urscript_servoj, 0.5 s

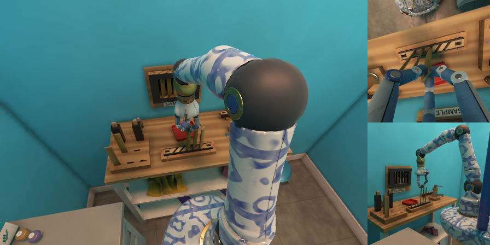R joints 1 13 9 108 -5 62 -35, 454 40 182, -4 -4 -100, 70 71 -6, 3, tips 0 -13 147, 6 5 145, -6 5 145. Torso joints 525. Base. Camera 18 137 708, 66 -12 -74, -18 -98 0
servoj([0.0150, 0.2228, 0.1619, 1.8825, -0.0844, 1.0849, -0.6026])
rq_move(249)
set_thumb([0.000, -0.013, 0.147])
set_index([0.006, 0.005, 0.145])
set_middle([-0.006, 0.005, 0.145])
set_torso([0.525])
set_base([0.000, 0.000, 0.0000])

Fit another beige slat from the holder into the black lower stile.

servoj([0.0130, 0.2430, 0.1607, 1.9111, -0.0901, 1.0358, -0.5960])
rq_move(255)
set_thumb([0.000, -0.006, 0.143])
set_index([0.001, 0.001, 0.142])
set_middle([-0.001, 0.000, 0.141])
set_base([0.000, 0.000, -0.0003])
